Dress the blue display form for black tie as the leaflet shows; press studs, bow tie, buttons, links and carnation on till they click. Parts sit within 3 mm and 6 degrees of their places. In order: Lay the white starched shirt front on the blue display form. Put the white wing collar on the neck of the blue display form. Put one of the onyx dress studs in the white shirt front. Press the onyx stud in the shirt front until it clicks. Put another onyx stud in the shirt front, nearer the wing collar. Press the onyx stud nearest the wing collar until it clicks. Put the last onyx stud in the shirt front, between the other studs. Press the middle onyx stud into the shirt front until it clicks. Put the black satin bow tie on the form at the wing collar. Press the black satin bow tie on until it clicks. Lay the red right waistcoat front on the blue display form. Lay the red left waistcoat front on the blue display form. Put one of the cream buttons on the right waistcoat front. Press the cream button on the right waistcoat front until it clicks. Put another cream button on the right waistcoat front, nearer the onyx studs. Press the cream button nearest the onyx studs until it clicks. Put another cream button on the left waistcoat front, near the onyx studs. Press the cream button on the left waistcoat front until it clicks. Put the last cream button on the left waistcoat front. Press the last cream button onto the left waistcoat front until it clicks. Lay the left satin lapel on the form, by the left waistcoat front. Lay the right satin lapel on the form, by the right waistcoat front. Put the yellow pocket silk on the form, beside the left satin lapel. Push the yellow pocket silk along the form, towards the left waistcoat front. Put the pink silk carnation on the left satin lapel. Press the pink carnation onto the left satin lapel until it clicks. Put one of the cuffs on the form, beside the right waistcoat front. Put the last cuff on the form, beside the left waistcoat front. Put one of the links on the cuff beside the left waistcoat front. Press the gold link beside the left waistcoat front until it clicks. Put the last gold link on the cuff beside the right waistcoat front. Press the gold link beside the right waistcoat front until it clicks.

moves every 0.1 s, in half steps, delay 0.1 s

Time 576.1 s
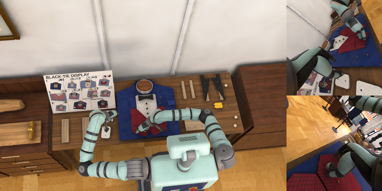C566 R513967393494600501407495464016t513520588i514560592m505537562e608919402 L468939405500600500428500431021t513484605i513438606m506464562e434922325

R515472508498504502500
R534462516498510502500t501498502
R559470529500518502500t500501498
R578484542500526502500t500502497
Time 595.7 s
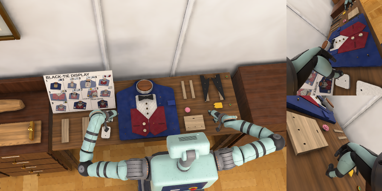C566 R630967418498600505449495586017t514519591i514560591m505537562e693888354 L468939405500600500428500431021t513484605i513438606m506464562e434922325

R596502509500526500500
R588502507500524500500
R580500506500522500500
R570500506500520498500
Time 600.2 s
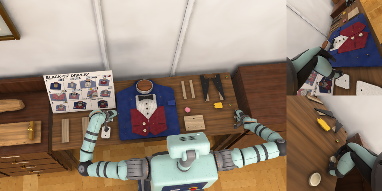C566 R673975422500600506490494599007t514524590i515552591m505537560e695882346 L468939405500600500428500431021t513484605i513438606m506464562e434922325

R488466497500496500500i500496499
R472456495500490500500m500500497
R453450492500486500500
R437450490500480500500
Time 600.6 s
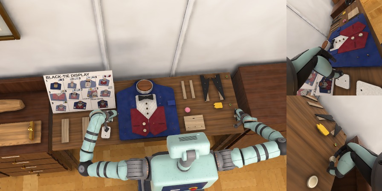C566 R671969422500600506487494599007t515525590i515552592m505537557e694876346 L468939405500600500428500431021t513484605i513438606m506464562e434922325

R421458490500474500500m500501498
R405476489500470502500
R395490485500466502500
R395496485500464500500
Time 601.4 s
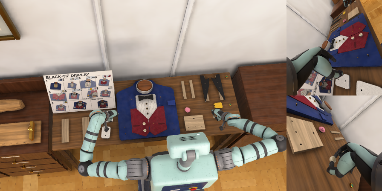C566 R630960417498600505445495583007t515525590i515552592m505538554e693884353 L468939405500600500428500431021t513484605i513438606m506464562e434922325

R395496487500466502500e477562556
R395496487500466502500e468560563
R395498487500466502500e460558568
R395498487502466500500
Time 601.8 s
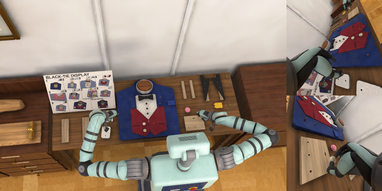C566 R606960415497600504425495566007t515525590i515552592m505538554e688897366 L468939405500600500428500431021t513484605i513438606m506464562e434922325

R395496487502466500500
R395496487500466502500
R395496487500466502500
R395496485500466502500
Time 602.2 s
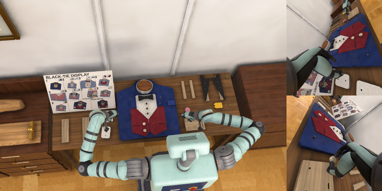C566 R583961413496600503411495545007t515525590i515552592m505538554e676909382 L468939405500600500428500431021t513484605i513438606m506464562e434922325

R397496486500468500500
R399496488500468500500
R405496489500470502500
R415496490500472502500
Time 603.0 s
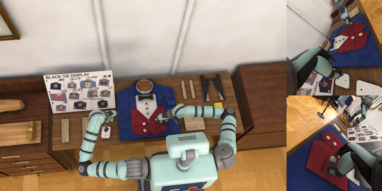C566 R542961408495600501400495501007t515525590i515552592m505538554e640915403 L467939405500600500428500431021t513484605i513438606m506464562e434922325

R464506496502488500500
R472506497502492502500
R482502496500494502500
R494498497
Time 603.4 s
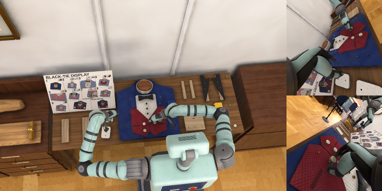C566 R532963407495600500401495491007t515525590i515552592m505538554e630916404 L467939405500600500428500431021t513484605i513438606m506464562e434922325

R500498498
Rt499502500
hold
hold
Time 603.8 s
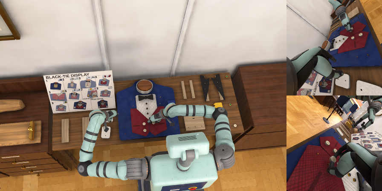C566 R531963407494600500401494490007t515525590i515552592m505538554e629916404 L468939405500600500428500431021t513484605i513438606m506464562e434922325

hold
hold
R504496498
hold
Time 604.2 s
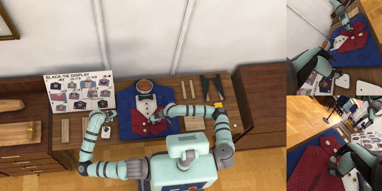C566 R531963407494600500401494490008t514524591i515552592m505538554e629916404 L467939405500600500428500431021t513484605i513438606m506464562e434922325

hold
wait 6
R504508502504500498500
R503518506506500497500
R503516504
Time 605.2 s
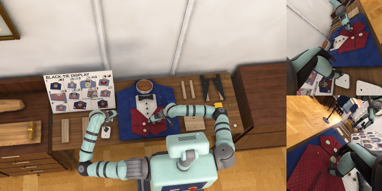C566 R532964408495600501401495490008t514524591i515552592m505538554e629917404 L467939405500600500428500431021t513484605i513438606m506464562e434922325

R502512500
R502508498
R502504498
R502502498
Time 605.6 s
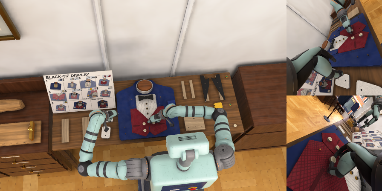C566 R532968409496600502401496490008t514524591i515552592m505538554e629918403 L467939405500600500428500431021t513484605i513438606m506464562e434922325

R502502498
hold
hold
hold
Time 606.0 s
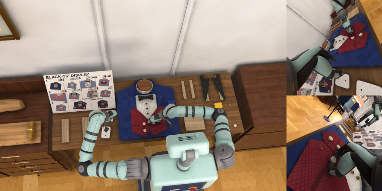C566 R532969409496600503401496490008t514524591i515552592m505538554e629919403 L467939405500600500428500431021t513484605i513438606m506464562e434922325

hold
R502498498
hold
Rt501503498
hold
Rt501502499i501497499
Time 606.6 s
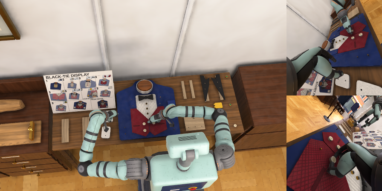C566 R532969409496600503401496490008t514525591i515552592m505538554e629919403 L467939405500600500428500431021t513484605i513438606m506464562e434922325

Rt500501500i500499500
Rt499499501i500501500
Rt499498501
Rt499497500i500502499
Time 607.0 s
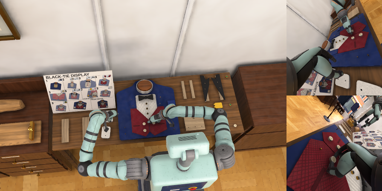C566 R532969409496600503401496490008t515524591i515552592m505538554e629919403 L467939405500600500428500431021t513484605i513438606m506464562e434922325

Rt499497501i499502500
Rt499494500i499507500m500500501
Rt500497500m500499504
Rm500500505
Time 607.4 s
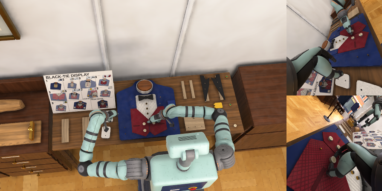C566 R532969409496600503401496490015t513519591i514557592m505538554e629919403 L467939405500600500428500431021t513484605i513438606m506464562e434922325

Rt500500499m500500505
R502496498m500500504
R502490498m500499503
R502484498m500499502
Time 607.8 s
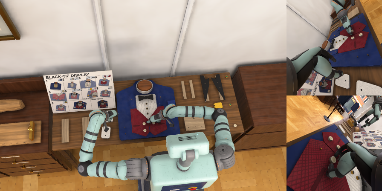C566 R532968409496600503401496490017t514519590i514560592m505537560e629919403 L467939405500600500428500431021t513484605i513438606m506464562e434922325

R502482498
R500484498m500500501
R491488495
R479490493
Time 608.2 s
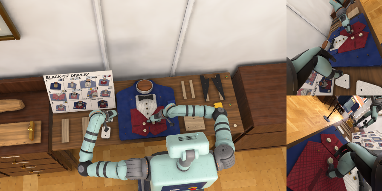C566 R531965409496600503401496490017t514519590i514560592m505536562e629917404 L467939405500600500428500431021t513484605i513438606m506464562e434922325

R479494493
R483498494
R492504497
R500508498
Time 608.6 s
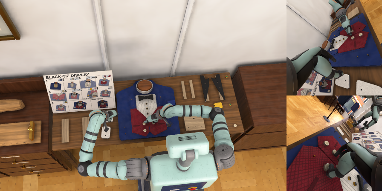C566 R527965408496600503401496490017t514519590i514560592m505536562e624917404 L467939405500600500428500431021t513484605i513438606m506464562e434922325

R502510496
R502510498
R502512498t501500501
R502514498
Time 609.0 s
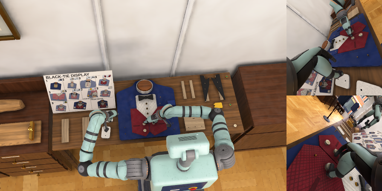C566 R527967408496600503401496490016t513519589i514560592m505536562e624918404 L468939405500600500428500431021t513484605i513438606m506464562e434922325

R500516498
Rt501499503
Rt501498504
R498516500t502498505
hold
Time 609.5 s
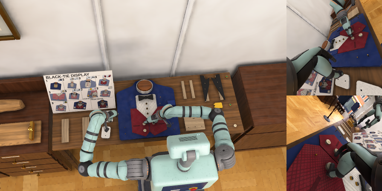C566 R527967408496600503401497490016t513520588i514560592m505536562e624918404 L468939405500600500428500431021t513484605i513438606m506464562e434922325

R500516498t502497505
Rt502497505
R500514498
R500502498t502497505
R504486498500498502500
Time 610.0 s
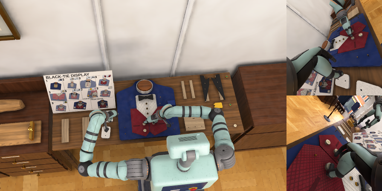C566 R527967408497600503401497490016t513519589i514560592m505536562e623918404 L468939405500600500428500431021t513484605i513438606m506464562e434922325

R520476498500494502500t502497505
R541470497500488502500t501499501
R567480496500480502500t499501498
R589494497500474500500t499502497
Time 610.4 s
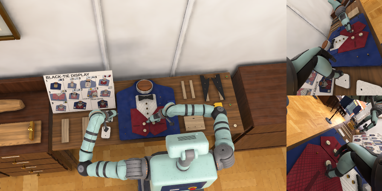C566 R533963408496600503402497483019t515517594i514560592m505536562e628915405 L467939405500600500428500431021t513484605i513438606m506464562e433922325

R601502498500468500500t499502497
R605504498498466500500
R607504499498466500500
R607502499498466498500
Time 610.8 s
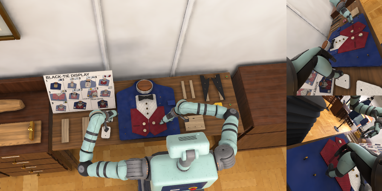C566 R552963407495600502407496463017t514519591i514560592m505536562e645914401 L468939405500600500428500431021t513484605i513438606m506464562e434922325

R607504497498466498500
R607504497498466498500
R609504499498466498500
R607504499498466498500
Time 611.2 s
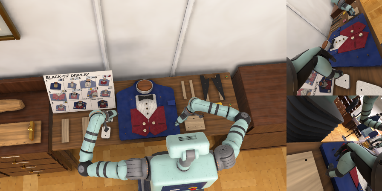C566 R575964407495600501419496441016t514519590i514560592m505536562e660911395 L467939405500600500428500431021t513484605i513438606m506464562e434922325

R607504499498466498500
R607502499498466498500
R607502499498466498500
R607504499498466498500
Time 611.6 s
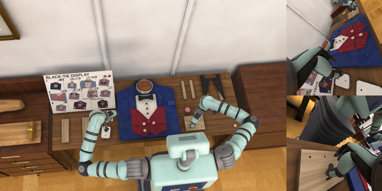C566 R601966407496600499439496421017t514519590i514560592m505536562e671907388 L468939405500600500428500431021t513484605i513438606m506464562e434922325

R607504499498466498500
R607504497498464498500
R607504497498464498500
R605504498498466498500
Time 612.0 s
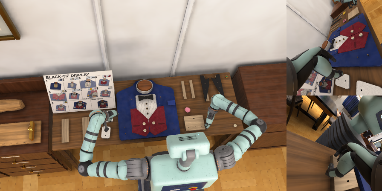C566 R624967407496600497461496408017t514519590i514560592m505536562e678902381 L468939405500600500428500431021t513484605i513438606m506464562e434922325

R603502498500468496500
R601502498500468496500
R593502497498470498500
R585502498498472498500
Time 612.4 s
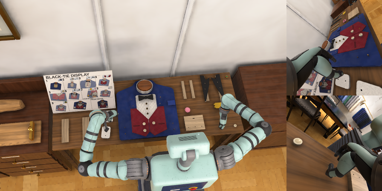C566 R644968407498600496482496402017t514519590i514560592m505536562e683898376 L468939405500600500428500431021t513484605i513438606m506464562e434922325

R575502499500476498500
R567502498500478498500
R557500497500482498500
R547498498500484498500
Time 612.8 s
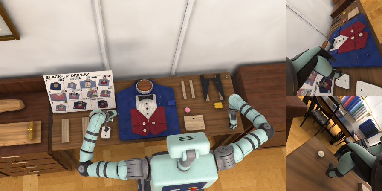C566 R662969406499600495502495400017t514519590i514560592m505536562e685897372 L468939405500600500428500431021t513484605i513438606m506464562e434922325

R536500498500488498500
R526500499500492498500
R516498498
R506498499500498498500
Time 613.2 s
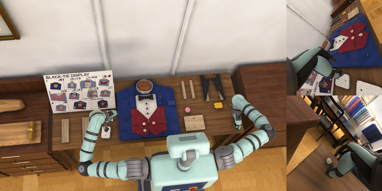C566 R669970406500600495510495401017t514519590i514560592m505536562e686896371 L468939405500600500428500431021t513484605i513438606m506464562e434922325

hold
hold
R500496498
hold
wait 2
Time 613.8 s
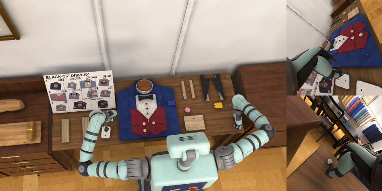C566 R670969406501600495510495401017t514519590i514560592m505536562e686896371 L468939405500600500428500431021t513484605i513438606m506464562e434922325

hold
hold
R498498498
R496498498
R498498498
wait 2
R498506496
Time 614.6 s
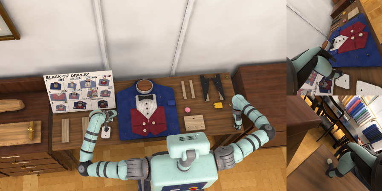C566 R669970406501600495510495401017t514519590i514560592m505536562e686896371 L468939405500600500428500431021t513484605i513438606m506464562e434922325

R499514494500500502500
R499516494
R500514496
R500510498
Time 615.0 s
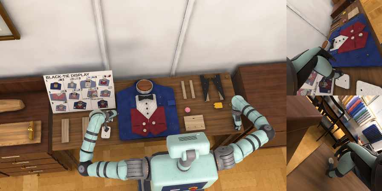C566 R669973406500600495510495401017t514519590i514560592m505536562e686898371 L468939405500600500428500431021t513484605i513438606m506464562e434922325

R500508498
hold
hold
R500498498
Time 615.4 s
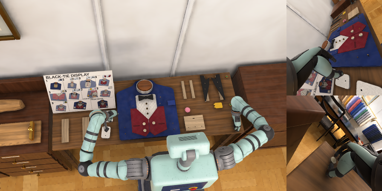C566 R669975406500600495510495401017t514519590i514560592m505536562e686899371 L468939405500600500428500431021t513484605i513438606m506464562e434922325

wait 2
Rt500502500i500497500
Rt500504500i501495500
Ri501495500
Rt500503500i501495500
Rt500502500i500495500
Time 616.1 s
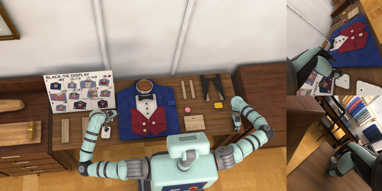C566 R669975406500600495510495401012t514522590i515556592m505536562e686900371 L468939405500600500428500431021t513484605i513438606m506464562e434922325

Rt500502500i500495500
Ri500497500
Rt500500499i500498499
Rt500502498i500497497m500500497
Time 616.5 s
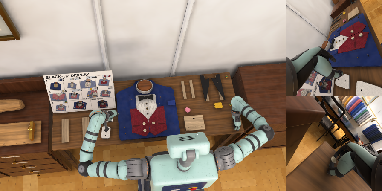C566 R669975406500600495510495401008t514524591i515552592m505536562e686900371 L468939405500600500428500431021t513484605i513438606m506464562e434922325

Ri501497498
R500496498t501504499i501496499
R498484498m500500497
R496472498
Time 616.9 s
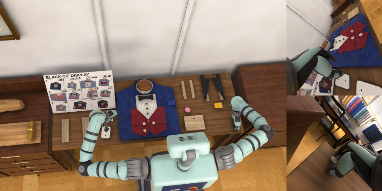C566 R669974406500600495510495401007t514524590i515552592m505537559e686899371 L468939405500600500428500431021t513484605i513438606m506464562e434922325

R484462496500506500500t500503499i500496498m500500497
R466456496500512500500m500500497
R448452496500516500500
R434452494500520500500
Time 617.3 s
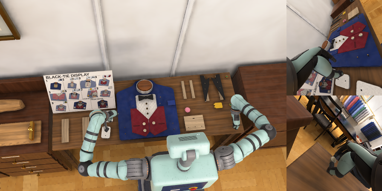C566 R664966405500600495504495400007t515524590i515552592m505537556e686895371 L468939405500600500428500431021t513484605i513438606m506464562e434922325

R416466492500528502500
R402482490500534502500
R398492492500534502500
R396496492500534502500
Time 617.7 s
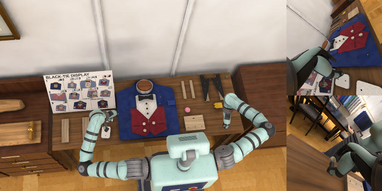C566 R645960404499600496483496402007t515524590i515552592m505537555e685892373 L468939405500600500428500431021t513484605i513438606m506464562e434922325

R394496491500536502500
R396498492500536502500
R397498490500536502500
R395498489500536504500
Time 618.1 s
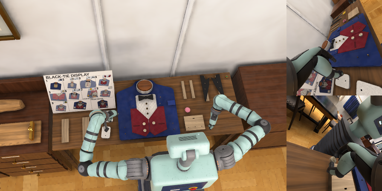C566 R622960402499600496458496409007t515524590i515552592m505537555e681897379 L468939405500600500428500431021t513484605i513438606m506464562e434922325

R394498491500534504500
R396498492500534502500
R396496492502536502500
R396496492502536502500
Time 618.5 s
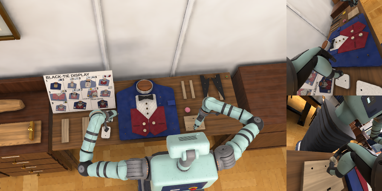C566 R599960401498600496436496423007t515524590i515551592m505537555e675903385 L468939405500600500428500431021t513484605i513438606m506464562e434922325

R396498492502536502500e456522533
R396498492502536502500
R395496489502536504500
R395496489502534504500
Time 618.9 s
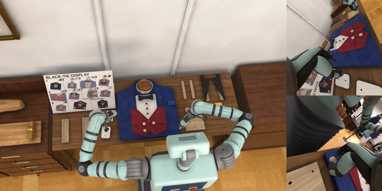C566 R576960399497600498418496443007t515524590i515551592m505537555e665908392 L468939405500600500428500431021t513484605i513438606m506464562e434922325

R400498490502534502500
R404498493502532502500
R412496493502530504500
R420498492502528504500
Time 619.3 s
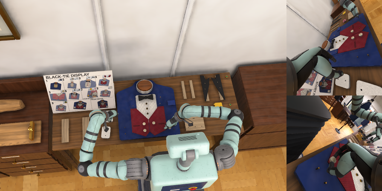C566 R554960398496600499407496464007t515524590i515552592m505537555e651912400 L467939405500600500428500431021t513484605i513438606m506464562e434922325

R430502492502524502500
R438504493500522502500
R448506496502518502500
R458508495502514502500
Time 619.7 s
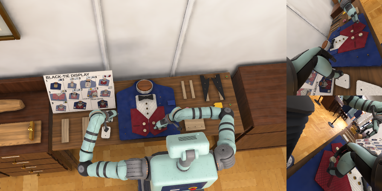C566 R541961397495600499402495480007t515524590i515552592m505537555e638915403 L467939405500600500428500431021t513484605i513438606m506464562e434922325

R468506496502512502500
R478504497502508500500
R488502497500504500500
R496498498
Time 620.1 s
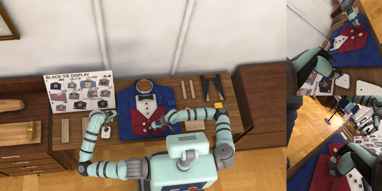C566 R533963396495600500401495488007t515524590i515552592m505537555e631917403 L467939405500600500428500431021t513484605i513438606m506464562e434922325

hold
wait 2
R500498498
hold
hold
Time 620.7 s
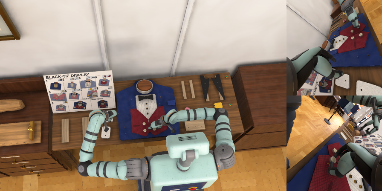C566 R532963396495600500401495489007t515524590i515551592m505537555e630918403 L467939405500600500428500431021t513484605i513438606m506464562e434922325

hold
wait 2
R506506501504502502500
R508516501505502505500
R506516501
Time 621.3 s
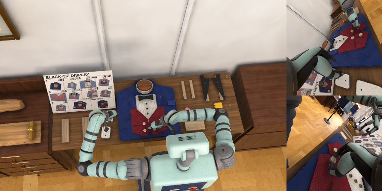C566 R532964397494600501401494489007t515524590i515551592m505537555e631919403 L467939405500600500428500431021t513484605i513438606m506464562e434922325

R504512498
R502508498
R502504498
R502502498
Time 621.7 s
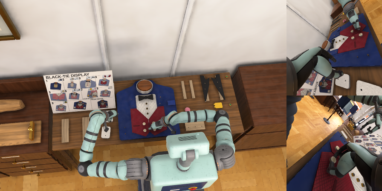C566 R533968397493600502401493489007t515524590i515552592m505537555e632921402 L467939405500600500428500431021t513484605i513438606m506464562e434922325

R502502498
hold
hold
R502498498
